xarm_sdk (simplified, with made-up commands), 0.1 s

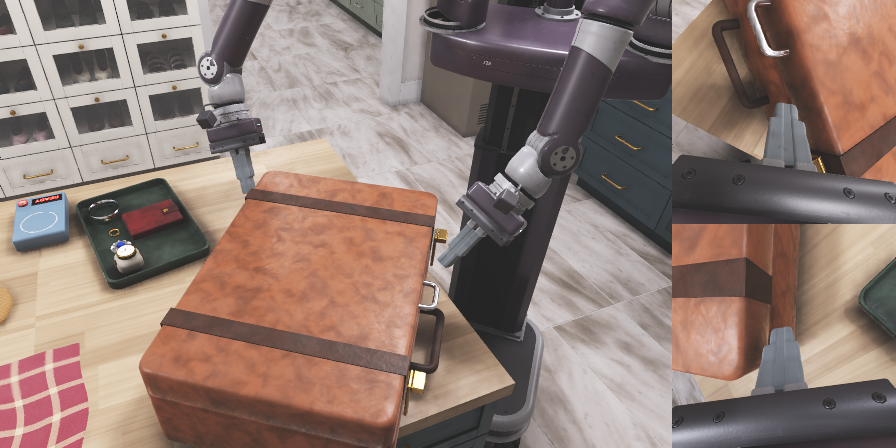R 437 -463 1016, 37 38 -85, 35 -90 -26, 0. L 497 -62 1022, 44 -49 -75, -39 -86 33, 0. Camera 1151 24 1595, -72 -31 -62, -39 92 0
right.set_servo_cartesian([436.7, -463.5, 1015.5, -163.1, -27.7, 13.1])
right.set_gripper_position(0)
left.set_servo_cartesian([496.7, -61.6, 1022.3, 156.0, -34.8, -9.9])
left.set_gripper_position(0)

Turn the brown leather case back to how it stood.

right.set_servo_cartesian([434.1, -453.2, 1016.2, -163.1, -27.7, 13.1])
left.set_servo_cartesian([497.3, -72.5, 1022.4, 155.9, -34.8, -9.8])
